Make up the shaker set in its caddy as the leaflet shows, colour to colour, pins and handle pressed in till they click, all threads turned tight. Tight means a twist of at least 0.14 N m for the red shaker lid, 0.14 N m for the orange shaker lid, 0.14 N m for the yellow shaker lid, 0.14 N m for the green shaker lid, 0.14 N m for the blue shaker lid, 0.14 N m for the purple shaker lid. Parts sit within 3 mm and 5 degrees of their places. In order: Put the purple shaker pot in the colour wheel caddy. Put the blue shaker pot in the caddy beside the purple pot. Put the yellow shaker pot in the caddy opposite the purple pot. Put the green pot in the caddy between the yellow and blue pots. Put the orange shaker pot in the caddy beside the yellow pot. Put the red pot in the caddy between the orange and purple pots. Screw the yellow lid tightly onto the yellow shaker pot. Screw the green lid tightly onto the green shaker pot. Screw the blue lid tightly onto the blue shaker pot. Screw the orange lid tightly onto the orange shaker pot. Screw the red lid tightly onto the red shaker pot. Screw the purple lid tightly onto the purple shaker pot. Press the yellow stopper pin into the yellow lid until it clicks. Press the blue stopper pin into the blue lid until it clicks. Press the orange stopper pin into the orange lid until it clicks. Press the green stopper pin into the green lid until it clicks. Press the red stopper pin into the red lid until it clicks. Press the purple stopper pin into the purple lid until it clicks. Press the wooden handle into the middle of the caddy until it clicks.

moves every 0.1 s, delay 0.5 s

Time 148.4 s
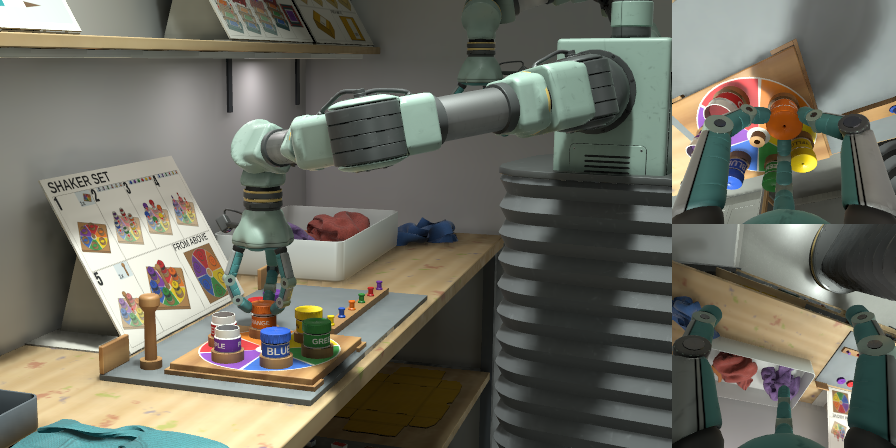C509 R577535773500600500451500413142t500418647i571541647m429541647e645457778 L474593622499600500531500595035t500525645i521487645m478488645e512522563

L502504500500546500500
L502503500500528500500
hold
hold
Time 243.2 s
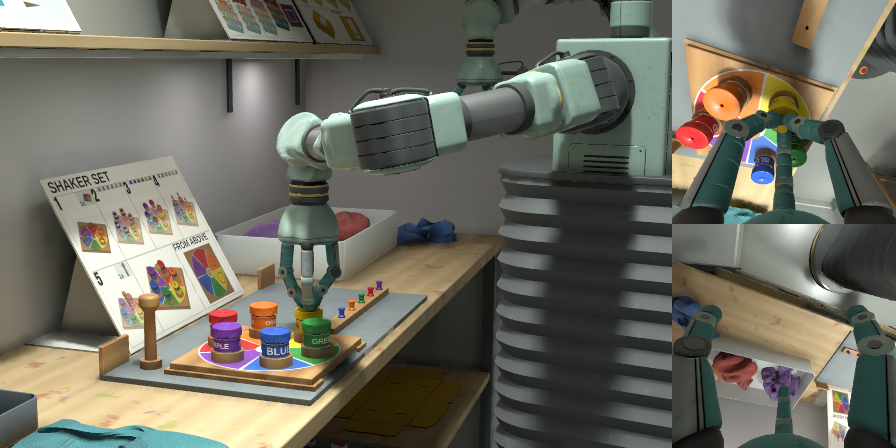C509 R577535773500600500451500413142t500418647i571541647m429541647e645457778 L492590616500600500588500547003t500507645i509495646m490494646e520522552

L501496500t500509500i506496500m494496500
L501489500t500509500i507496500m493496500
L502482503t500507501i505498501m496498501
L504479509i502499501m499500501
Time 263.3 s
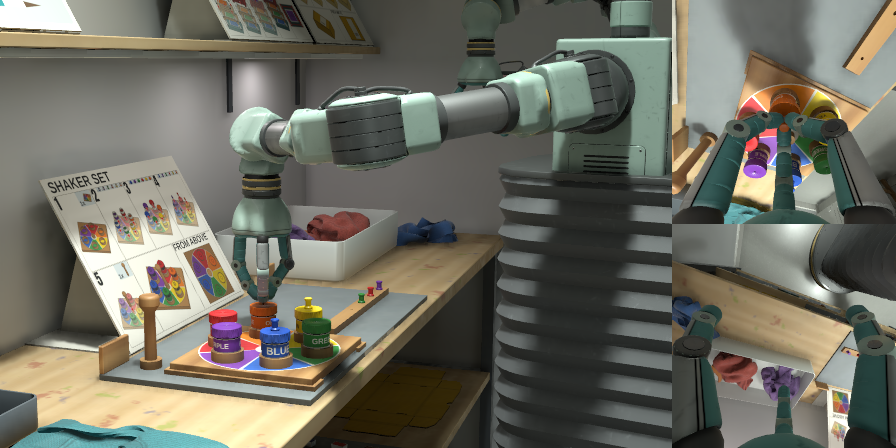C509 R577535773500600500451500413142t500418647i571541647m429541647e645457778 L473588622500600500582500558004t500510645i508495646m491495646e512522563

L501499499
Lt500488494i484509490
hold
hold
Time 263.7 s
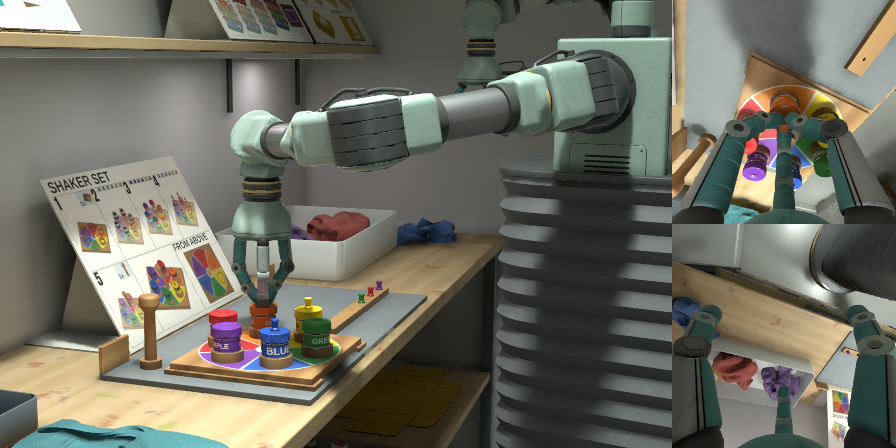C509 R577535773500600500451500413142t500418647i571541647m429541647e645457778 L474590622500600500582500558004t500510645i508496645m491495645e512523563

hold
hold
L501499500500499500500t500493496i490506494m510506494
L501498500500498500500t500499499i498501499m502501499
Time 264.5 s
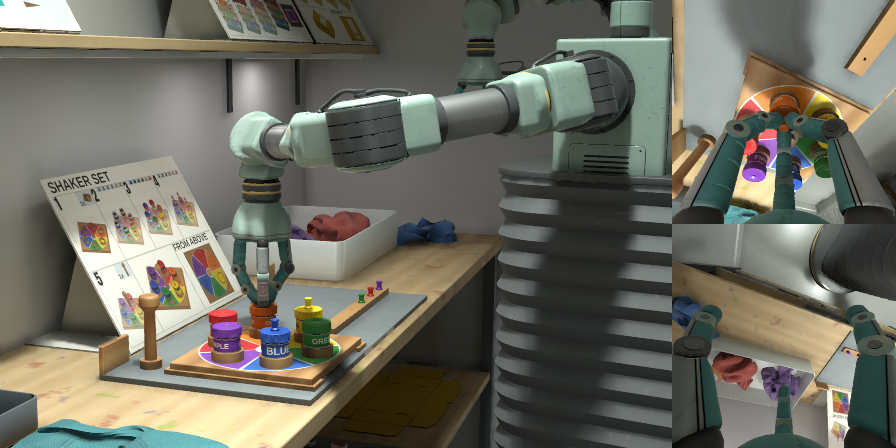C509 R577535773500600500451500413142t500418647i571541647m429541647e645457778 L473590622500600500582500558004t500510645i508495646m491495645e512523563

L502490501t500507500i507496500m494496500
L503483503t500505501i505497501
L509478511m497498501
L516479521
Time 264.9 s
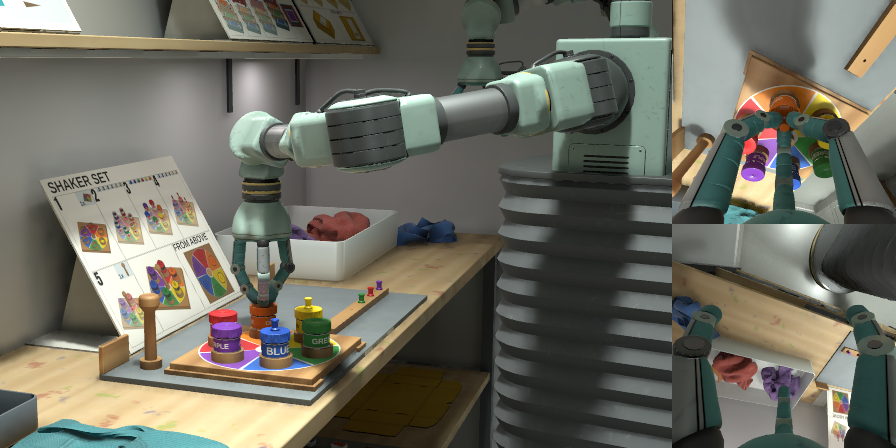C509 R577535773500600500451500413142t500418647i571541647m429541647e645457778 L473590622500600500581500559008t500512646i510494646m490494646e512523563

L527486537i501500500
L535495548
L539504556
L541510557500501500500
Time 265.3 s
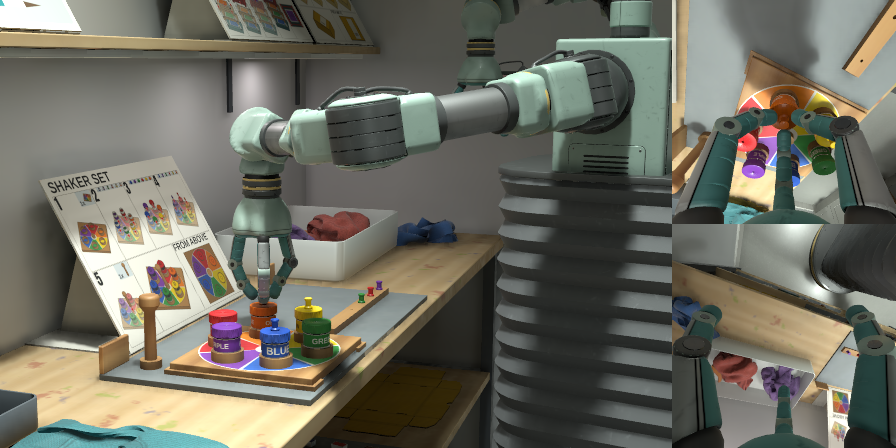C509 R577535773500600500451500413142t500418647i571541647m429541647e645457778 L474587622500600500581500559021t500519646i516491646m484491646e512522563

L541514557
L541515556
L541516556
L540516555
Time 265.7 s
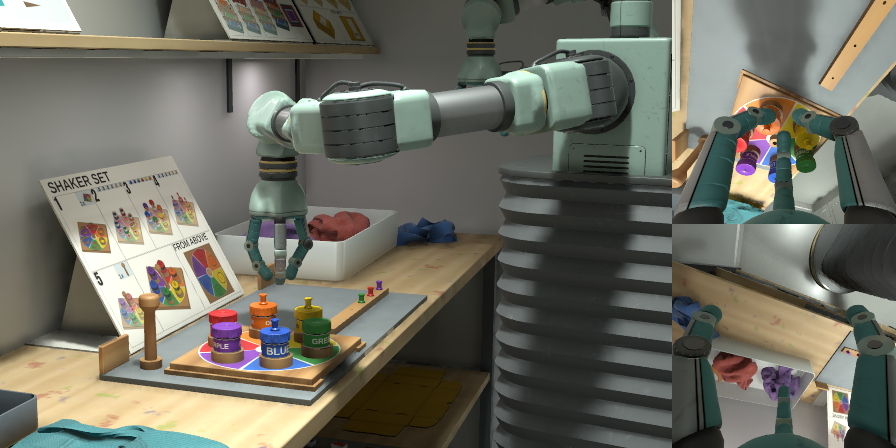C509 R577535773500600500451500413142t500418647i571541647m429541647e645457778 L481582632500600500581500559024t500520647i517490647m482490647e509521568

L537515551
L533512545e498520550
L526509536
L520507527501501500500
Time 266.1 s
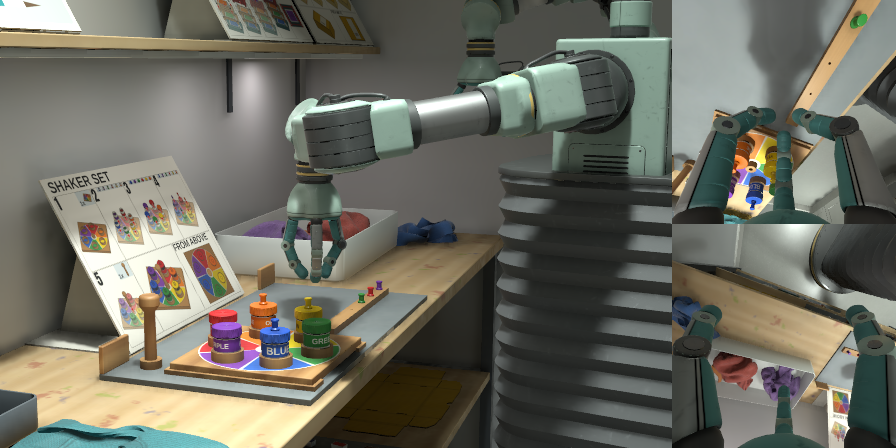C509 R577535773500600500451500413142t500418647i571541647m429541647e645457778 L494587652500600500581500558024t500520647i517490646m482490647e504526583

L513504517
L508503509
L504501504
hold
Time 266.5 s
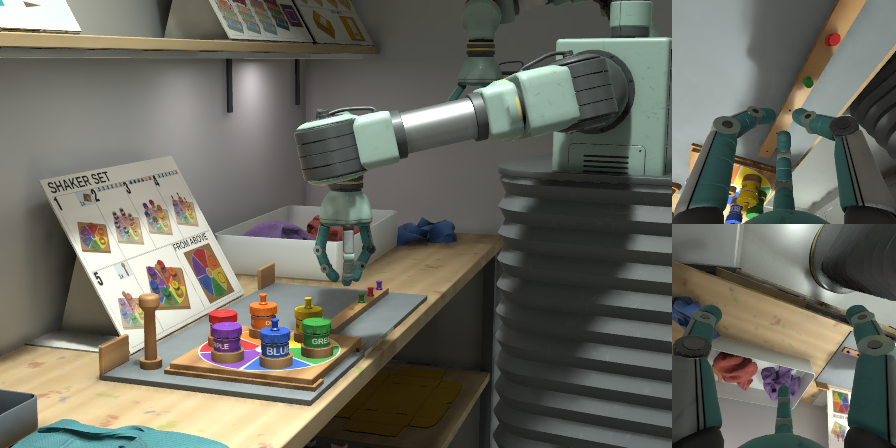C509 R577535774500600500451500413142t500418647i571541647m429541647e645457778 L507592670500600500581501559024t500520647i517490646m483490647e501532601

hold
hold
hold
hold
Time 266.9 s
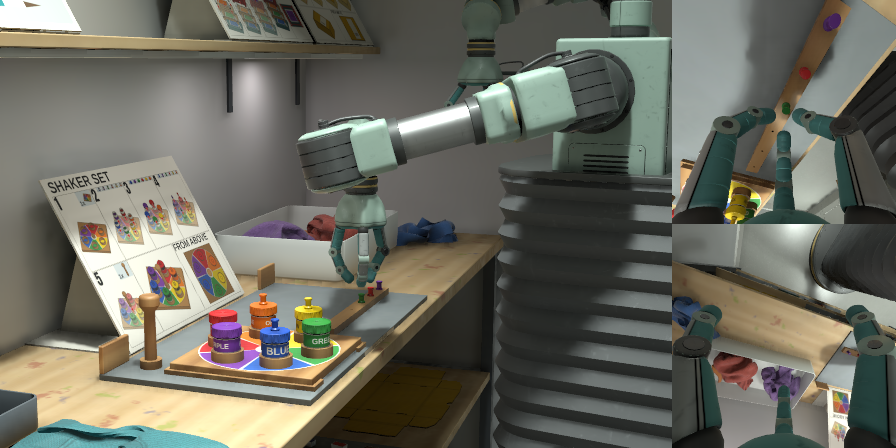C509 R577535774500600500451500413142t500418647i571541647m429541647e645457778 L513595678500600500582500558024t500520647i517490646m483490647e501535609

L500499498
L500499497
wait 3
L501504499
L501510499
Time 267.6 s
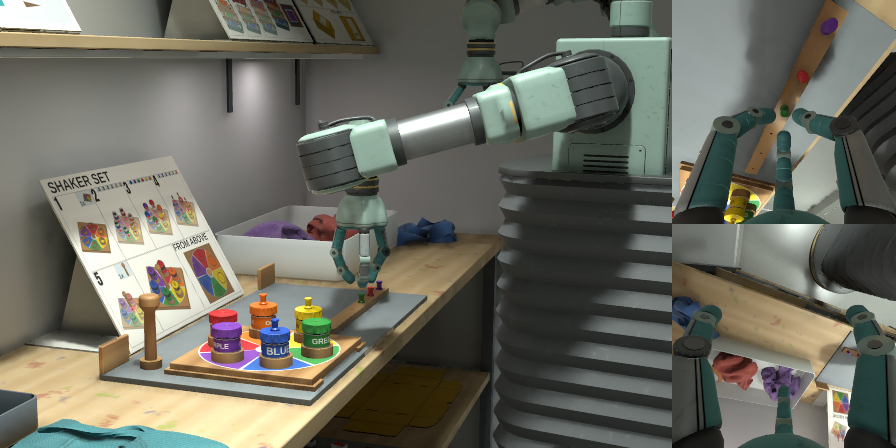C509 R577535774500600500450500413142t500418647i571541647m429541647e645457778 L513595679500600500582500558024t500520647i517490646m483490647e502535609

L501515499
L500516499
L500513499
L500509498
L501504499
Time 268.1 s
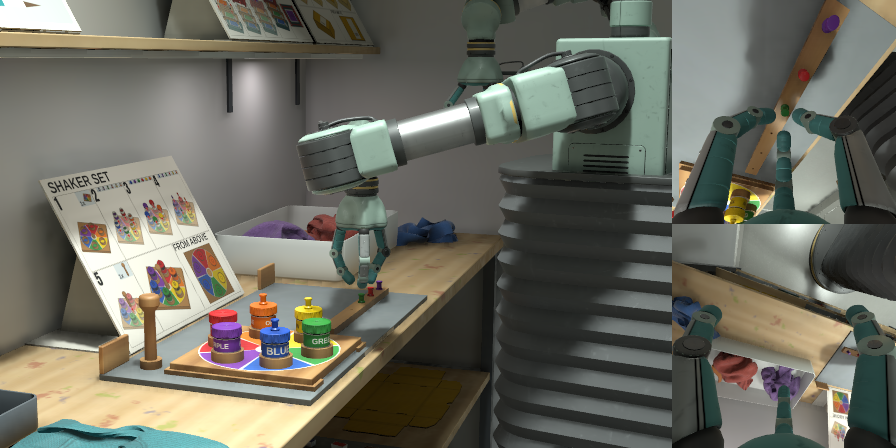C509 R577535774500600500451500413142t500418647i571541647m429541647e645457778 L513596678500600500582500558024t500520647i517490646m483490647e502535609

hold
L501500499
hold
hold
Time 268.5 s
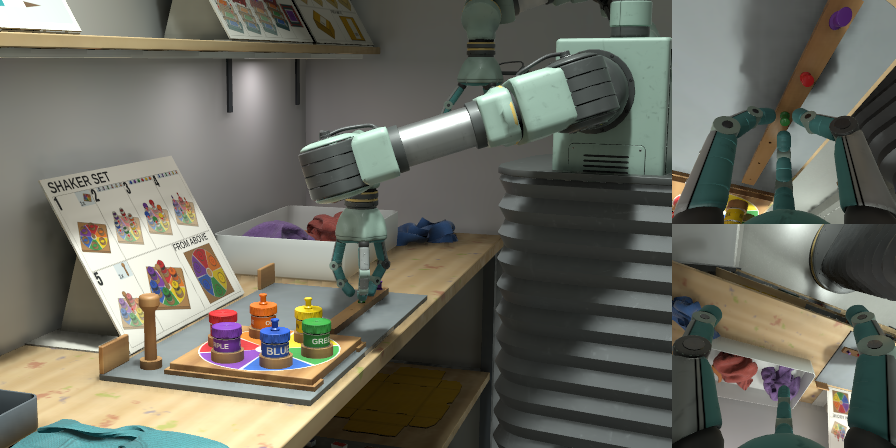C509 R577535774500600500451500413142t500418647i571541647m429541647e645457778 L513601678500600500582500558024t500520647i517490646m483490647e502539609

Lt500495500i496502500m505503500
hold
Lt500495500i496502500m505503500
Lt500495500i496502500m505503500
Lt500495500i496502500m505503500
Lt500495500i496502500m505503500
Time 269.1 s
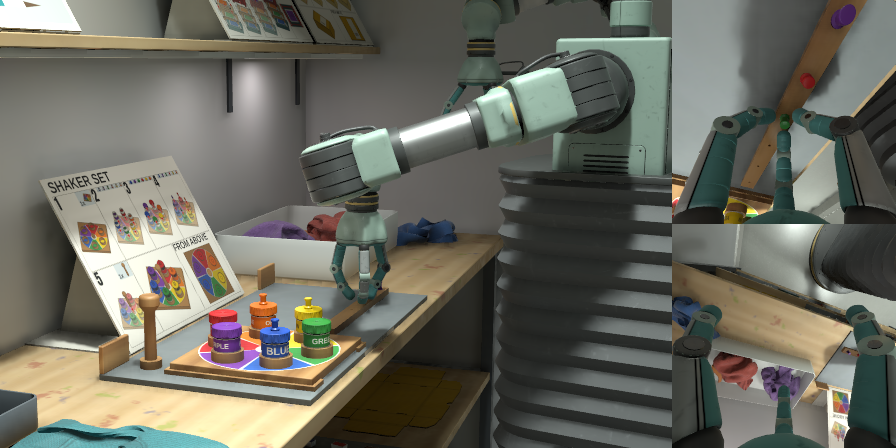C509 R577535774500600500451500413142t500418647i571541647m429541647e645457778 L513602678500600500582500558024t500520647i517490646m483490647e503539609

Lt500499499i499501499m502501499
Lt500494497i493504496m508505495
Lt500489493i486508491m514508490
Lt500486492i482510488m518510488
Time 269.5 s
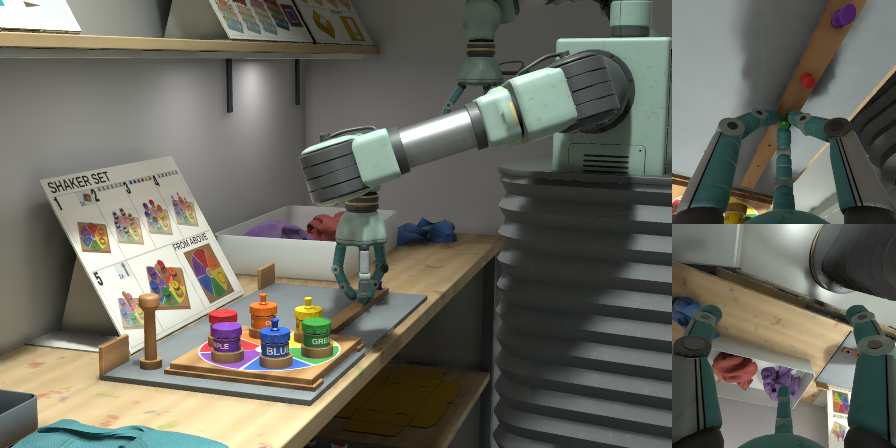C509 R577535774500600500451500413142t500418647i571541647m429541647e645457778 L513602678500600500582500558013t500514647i513493647m488493647e503539609

L500494499i483510489
L500487498t500488494m516509490
L498478491
L496473479
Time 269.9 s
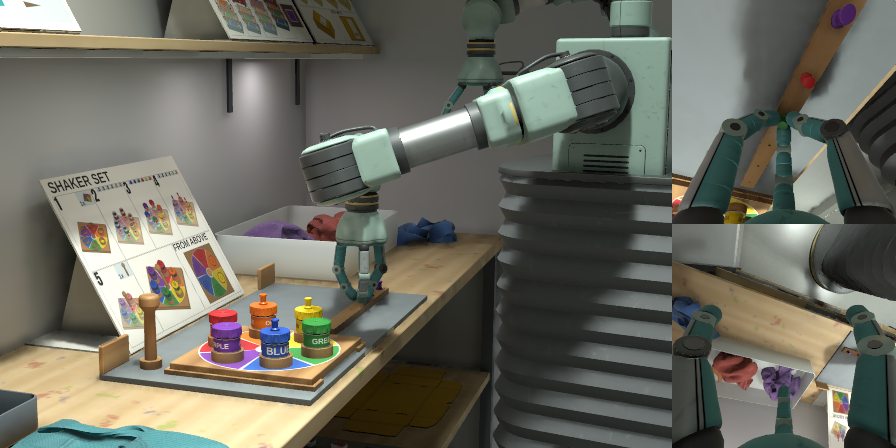C509 R577535774500600500451500413142t500418647i571541647m429541647e645457778 L513602678500600500582500558008t500511647i512494647m490494647e503539609

L492473462
L489475447
L487479436
L486482431e513485432
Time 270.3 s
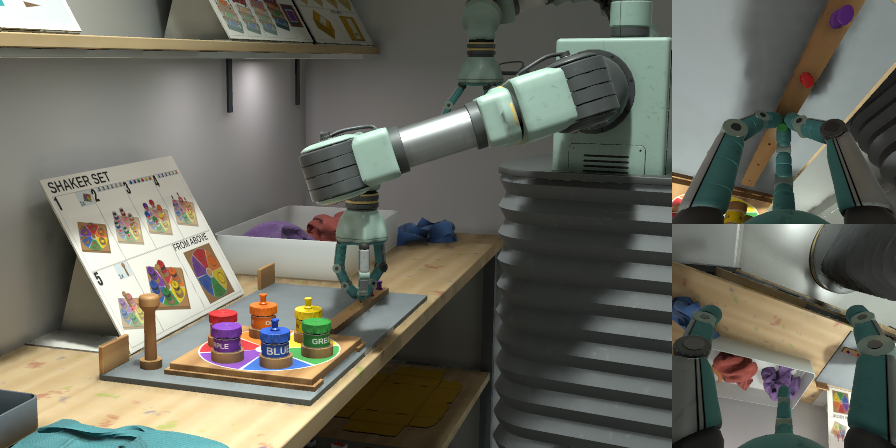C509 R577535774500600500451500413142t500418647i571541647m429541647e645457778 L513601678500600500582500558004t500509645i510494645m492495646e502539609

L485485429
L485487428
L484488429499500500500
L485488429
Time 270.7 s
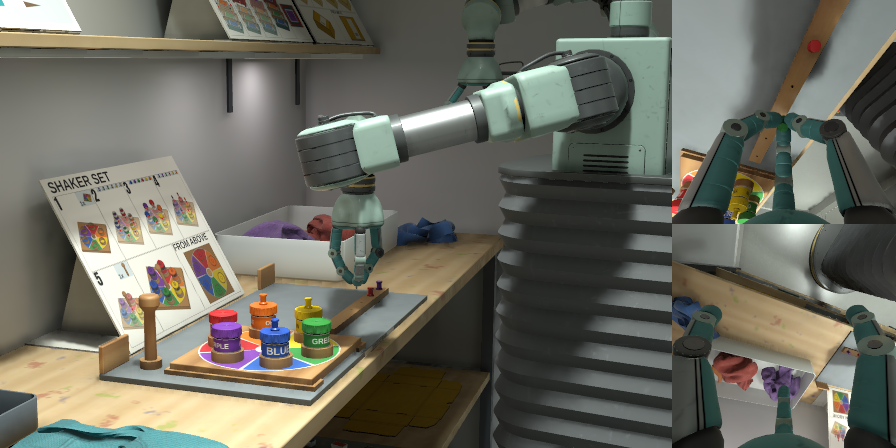C509 R577535774500600500451500413142t500418647i571541647m429541647e645457778 L510592668500600500582500558004t500509646i510494645m492495646e502532598

L485489430
L485490429
L486492433
L487494438
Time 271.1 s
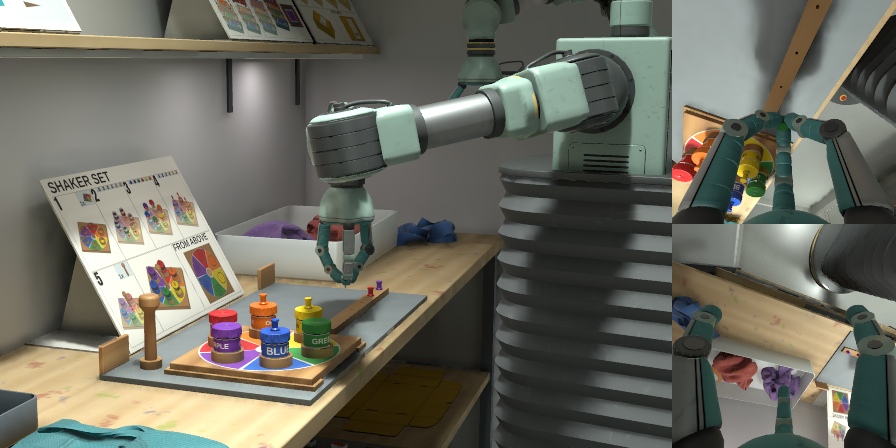C509 R577535773500600500451500413142t500418647i571541647m429541647e645457778 L506587647500600501582500558004t500509646i509494645m492495646e507527574

L489497448
L492501460
L495503473
L498505484
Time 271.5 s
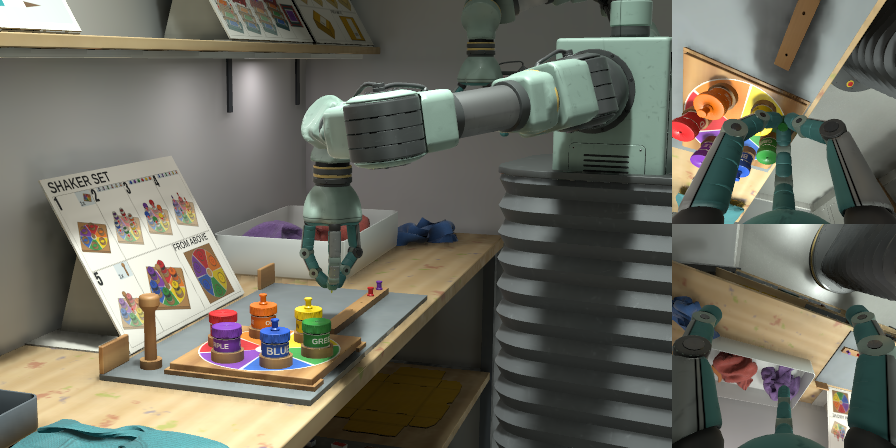C509 R577535773500600500451500413142t500418647i571541647m429541647e645457778 L500583620500600500582500558004t500509646i509494645m492495646e519520552

L499504492
hold
hold
hold
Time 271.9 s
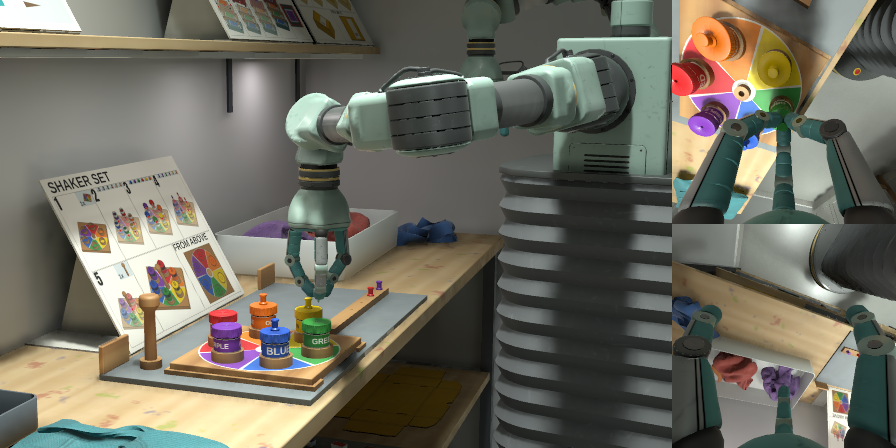C509 R577535773500600500450500413142t500418647i571541647m429541647e645457778 L496582602500600500582500558004t500509646i509494645m492495646e531515540

hold
hold
L502498501
L502498502
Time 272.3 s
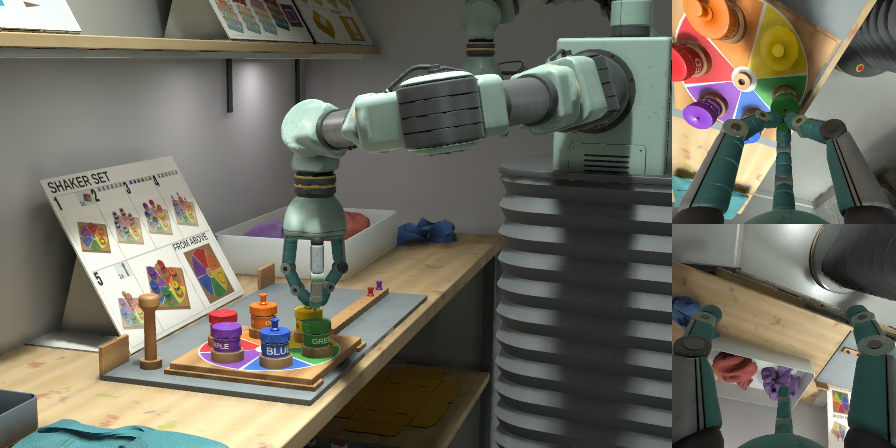C509 R577535773500600500450500413142t500418647i571541647m429541647e645457778 L494584597500600500582500558004t500509646i509494645m492495646e533515539

hold
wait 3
Lt500488493i485509491m515510490
hold
hold
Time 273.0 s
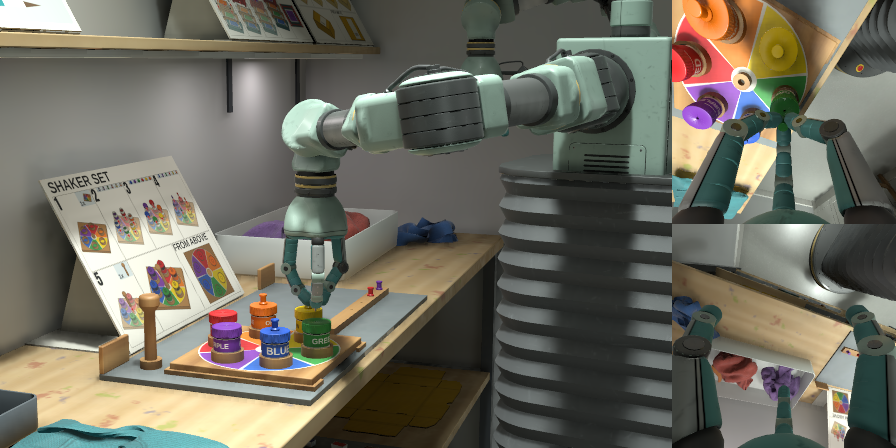C509 R577535773500600500451500413142t500418647i571541647m429541647e645457778 L494584597500600500582500558004t500509646i509494645m492495646e533515539

L502500500
L502503500
L502505499
L502505499
L502505499
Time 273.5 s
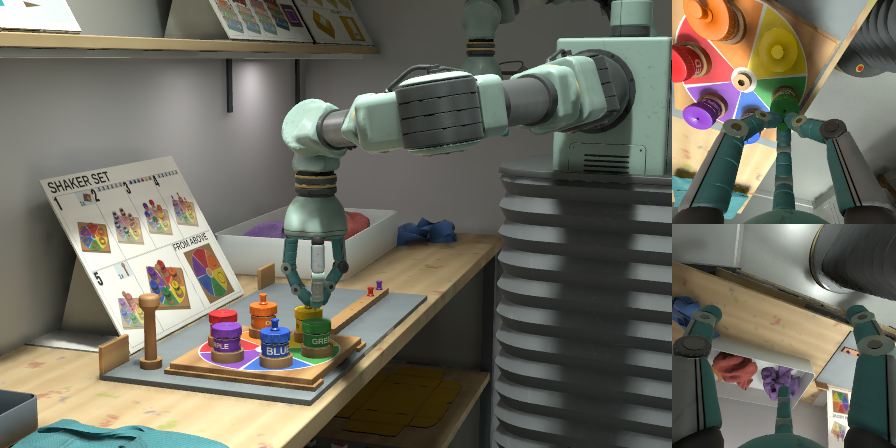C509 R577535773500600500451500413142t500418647i571541647m429541647e645457778 L494584597500600500582500558004t500509646i509494645m492495646e533515539

L502505500
L501505500
L501505500
L501505500
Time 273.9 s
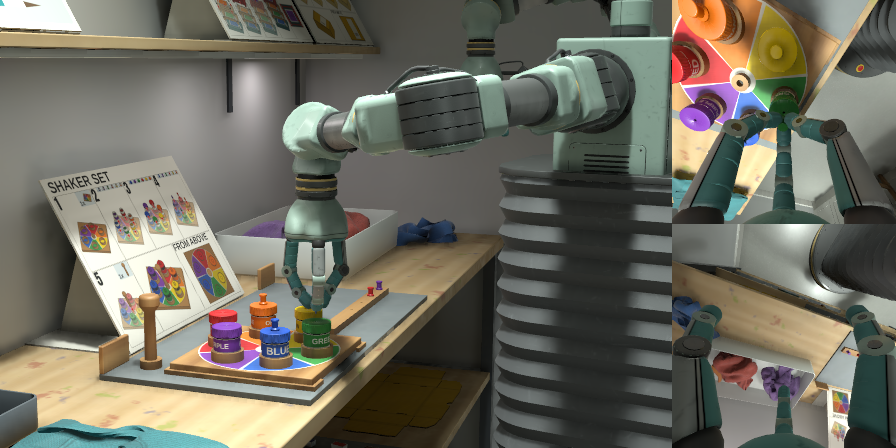C509 R577535773500600500451500413142t500418647i571541647m429541647e645457778 L495586597500600500582500558004t500509646i509494645m492495646e533515539

L501505500
L501506500
L501507500
L501509500
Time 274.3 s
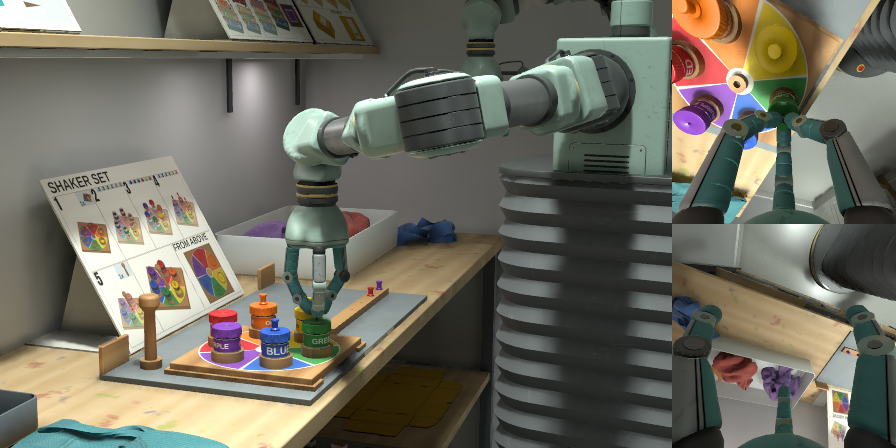C509 R577535773500600500451500413142t500418647i571541647m429541647e645457778 L495588597500600500582500558004t500509645i509494645m492495646e533516539

L501510500
L501509500
L501499500
hold
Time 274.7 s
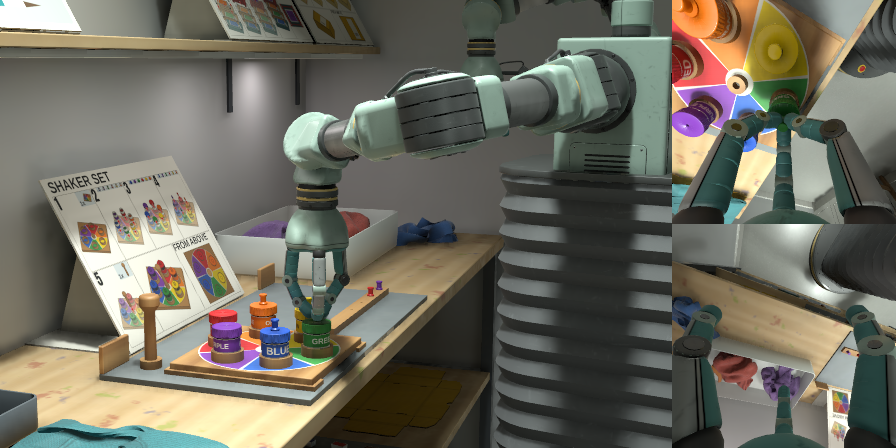C509 R577535773500600500451500413142t500418647i571541647m429541647e645457778 L495589597499600500582501558004t500509645i509494645m492495646e533516539

hold
Li485509490m516509490
hold
hold
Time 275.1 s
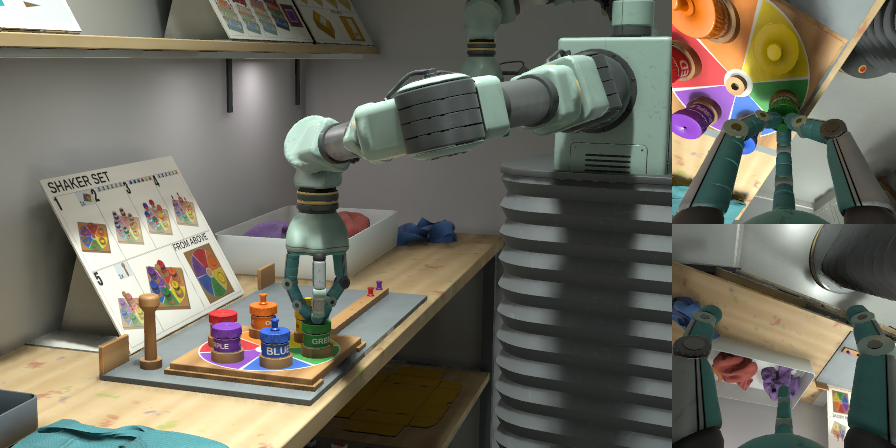C509 R577535773500600500451500413142t500418647i571541647m429541647e645457778 L495590597499600500581501558004t500509645i509494645m492495645e532516539

L501499500500499500500t500492496i490506494m511506494
L501498500500498500500t500498499i497502499m503502499
Lt500501500i501500500m499500500
Lt500502500i502499500m498499500
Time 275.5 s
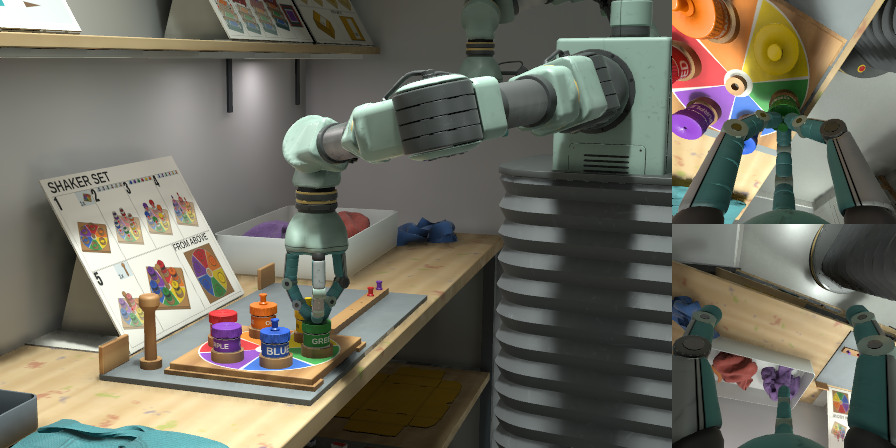C509 R577535773500600500451500413142t500418647i571541647m429541647e645457778 L495590597500600500582500558004t500509645i509494645m492495645e532516539

Lt500503500i503498500m497498500
L501496500t500505500i504497500m495497500
L502489501t500508500i506496500m493496500
L502482504i504498500
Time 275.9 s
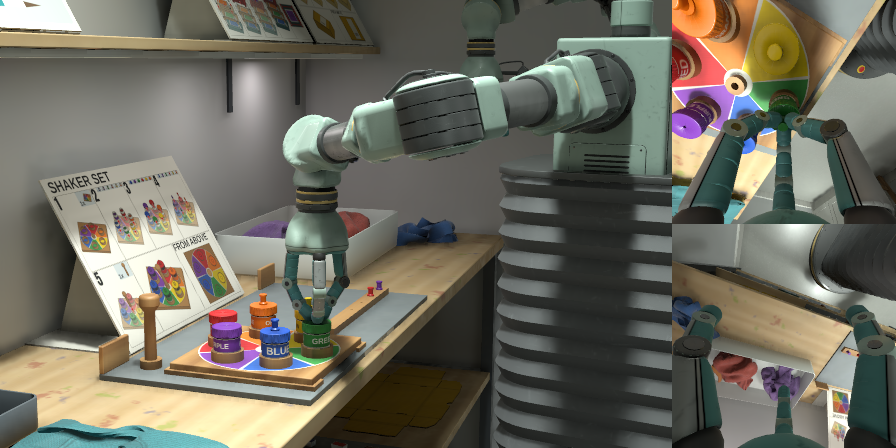C509 R577535773500600500451500413142t500418647i571541647m429541647e645457778 L495590597500600500581500559005t500510646i510494646m491495646e532516539

L505477517t500504501
L509477533i501500501m499499501
L514484554
L517493568
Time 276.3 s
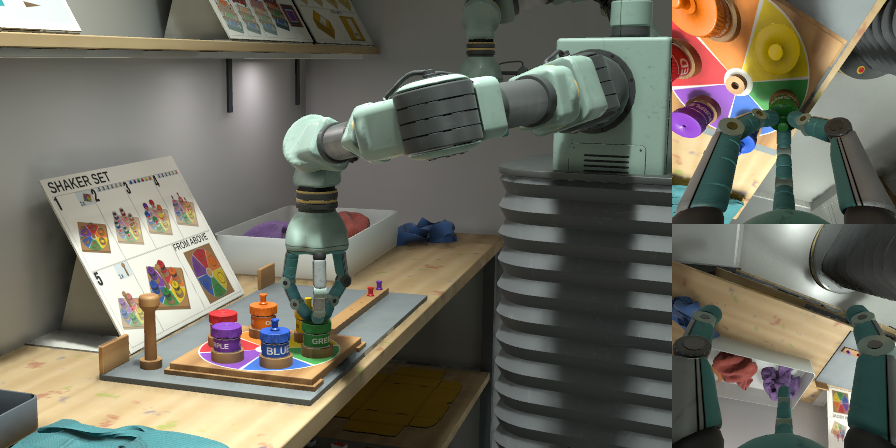C509 R577535773500600500451500413142t500418647i571541647m429541647e645457778 L495589597500600500581500559014t500515646i514492646m487493646e532516539

L519503576
L520508578
L520511578500501500500
L521512578
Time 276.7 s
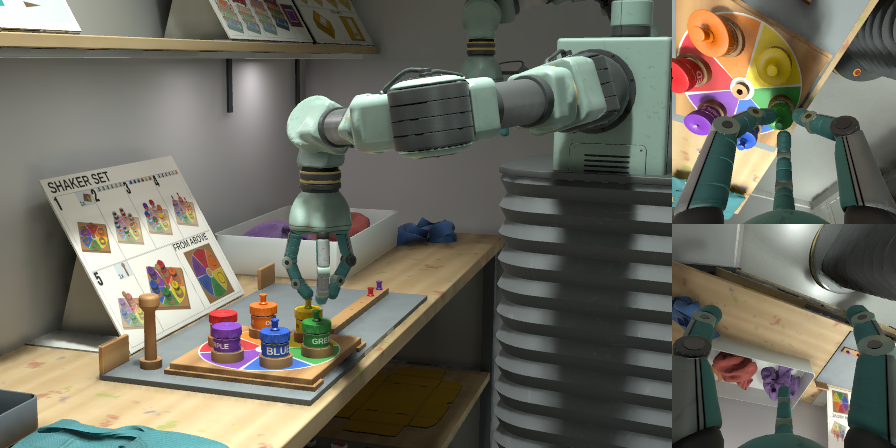C509 R577535773500600500450500413142t500418647i571541647m429541647e645457778 L496582604500600500581500559024t500520647i517490646m483490646e530516541

L520513577
L520513577
L519513577501500500500
L520513576
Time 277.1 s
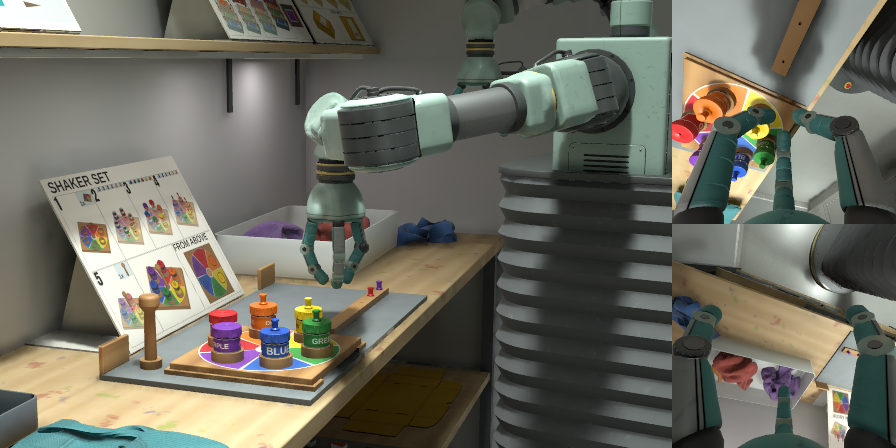C509 R577535773500600500451500413142t500418647i571541647m429541647e645457778 L502584629500600499581500559024t500520647i517490647m483490647e516522557

L519512573
L518511567
L514509555501501500500
L511507542
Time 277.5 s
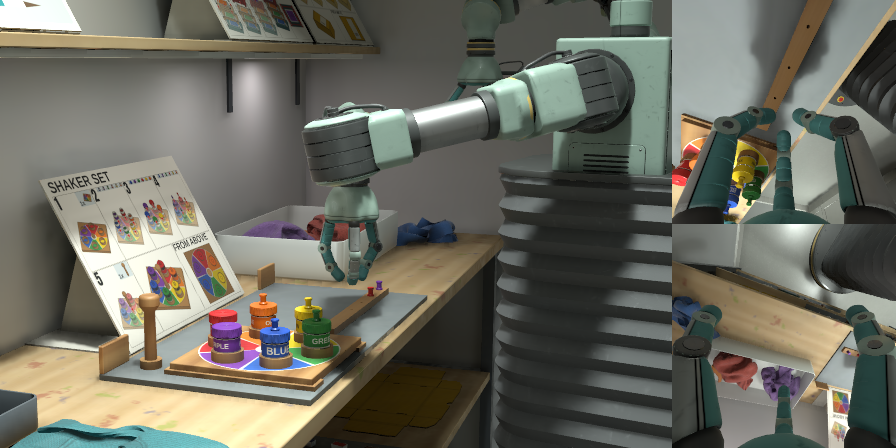C509 R577535773500600500451500413142t500418647i571541647m429541647e645457778 L509588656500600499581500559024t500520647i517490647m483490647e504529583

L507504527
L505502516
hold
hold
